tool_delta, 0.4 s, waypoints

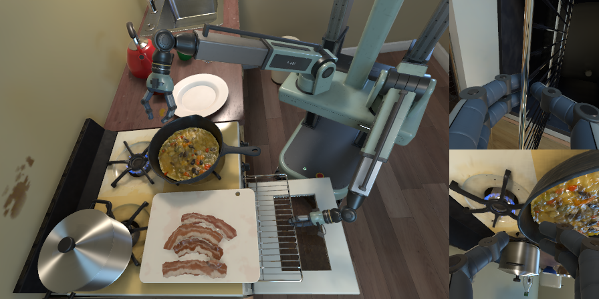R -320 574 522, -28 76 -58, 96 17 -24, 34, tips 0 -26 146, 12 25 147, -12 25 147. L 153 1130 285, -91 41 0, -41 -91 0, 3, tips 0 16 144, 12 -4 145, -12 -4 146. Camera 1623, -12 84 53, 99 15 0

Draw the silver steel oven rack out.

R499500500500500500499t500500500i500500500m500500500 L500496486501500500507t500505500i500496500m500496500
